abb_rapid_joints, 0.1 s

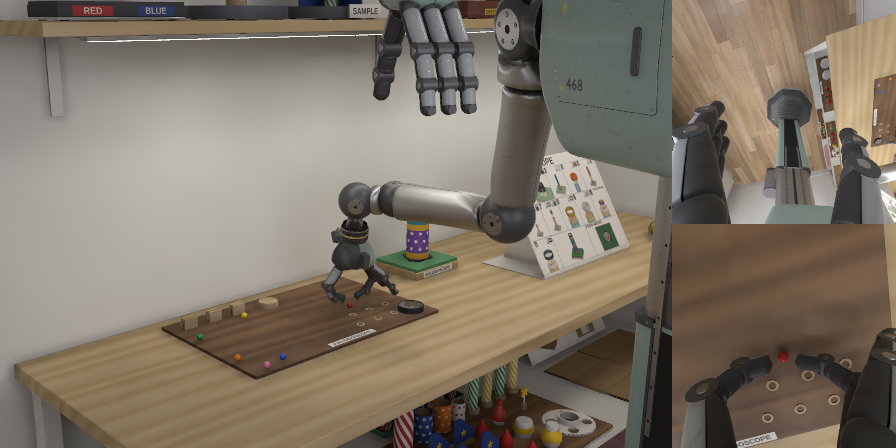R joints -6 10 70 86 -42 -82 146, 205 -666 27, -1 -17 -99, -99 -11 3, 24, tips 0 -22 129, 23 101 131, 0 20 131, -23 102 129. L joints 145 20 -119 104 -71 47 -102, 475 100 552, 0 0 -100, 0 -100 0, 126, tips 0 76 145, 23 -74 147, 0 -74 147, -23 -74 147. Torso joints 879. Base. Camera 894 872 634, -38 -89 -25, -92 39 0
T_ROB_R: MoveAbsJ [-6.2,9.6,70.4,86.2,-41.8,-82.2,146.0], vmax, fine, tool0;
T_ROB_R: g_MoveTo 23.5;
T_ROB_R: Set_thumb [0.0,-21.6,129.1];
T_ROB_R: Set_index [23.0,101.1,130.6];
T_ROB_R: Set_middle [0.0,19.6,130.7];
T_ROB_R: Set_ring [-23.0,101.9,129.1];
T_ROB_L: MoveAbsJ [144.7,20.4,-119.4,104.2,-70.8,47.1,-101.6], vmax, fine, tool0;
T_ROB_L: g_MoveTo 126.1;
T_ROB_L: Set_thumb [0.0,75.7,144.9];
T_ROB_L: Set_index [23.0,-74.0,146.6];
T_ROB_L: Set_middle [0.0,-74.0,146.6];
T_ROB_L: Set_ring [-23.0,-74.0,146.6];
Set_torso [879.4];
Set_base [0.0,0.0,0.0];

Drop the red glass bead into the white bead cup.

T_ROB_R: MoveAbsJ [-7.8,10.7,67.8,83.3,-39.4,-79.0,146.2], vmax, fine, tool0;
T_ROB_R: g_MoveTo 23.4;
T_ROB_R: Set_thumb [0.0,-21.9,128.4];
T_ROB_R: Set_index [23.0,102.9,128.9];
T_ROB_R: Set_middle [0.0,19.5,130.9];
T_ROB_R: Set_ring [-23.0,102.0,128.8];
